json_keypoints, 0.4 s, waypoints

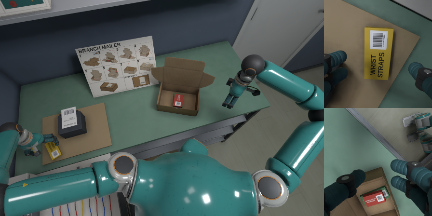R 391 -168 265, -1 0 -100, -94 34 0, 31, tips 0 -24 145, 12 23 147, -12 24 147. L 119 677 97, 0 0 -100, -70 72 0, 76, tips 0 47 146, 12 -46 147, -12 -46 147. Base. Camera -42 102 959, 46 4 -89, 11 -99 1
{"right": {"points": [392.0, -167.9, 384.9, 415.2, -177.1, 264.8, 367.6, -159.6, 265.0], "thumb": [0.0, -24.2, 145.3], "index": [11.5, 23.4, 147.1], "middle": [-11.5, 23.7, 147.1]}, "left": {"points": [118.3, 677.3, 216.7, 85.5, 711.8, 96.6, 152.1, 643.1, 96.8], "thumb": [0.0, 46.9, 145.5], "index": [11.5, -45.8, 146.7], "middle": [-11.5, -45.8, 146.5]}, "base": [0.0, 0.0, 0.000]}

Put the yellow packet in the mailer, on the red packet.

{"right": {"points": [392.2, -168.3, 385.0, 415.3, -177.4, 264.9, 367.9, -160.0, 265.1], "thumb": [0.0, -23.7, 145.6], "index": [11.5, 23.6, 147.1], "middle": [-11.5, 23.9, 147.1]}, "left": {"points": [120.5, 678.2, 161.1, 92.2, 708.5, 41.1, 149.7, 648.2, 41.2], "thumb": [0.0, 40.1, 145.5], "index": [11.5, -40.8, 146.7], "middle": [-11.5, -39.2, 146.5]}, "base": [0.0, 0.1, 0.000]}
